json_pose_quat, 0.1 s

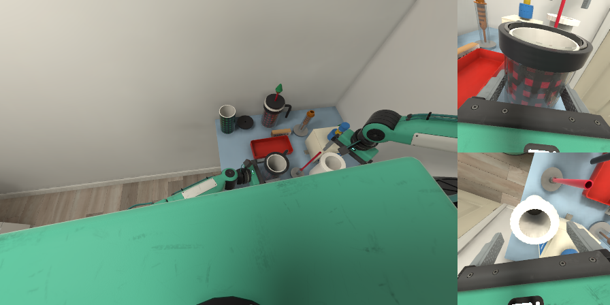R 318 -486 196, 0 0 -100, 89 45 0, 110. L 367 -264 72, 9 -98 -18, -100 -9 0, 89. Base. Camera 116 -16 801, 46 -9 -89, -19 -98 0
{"right": {"position": [0.318, -0.486, 0.196], "rotation": [0.002, -0.523, -0.852, 0.001], "gripper": 0.110}, "left": {"position": [0.367, -0.264, 0.072], "rotation": [0.433, 0.567, -0.517, 0.472], "gripper": 0.089}, "base": [0.000, 0.000, 0.000]}

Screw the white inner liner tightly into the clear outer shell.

{"right": {"position": [0.319, -0.486, 0.191]}, "left": {"position": [0.368, -0.264, 0.072], "gripper": 0.079}}
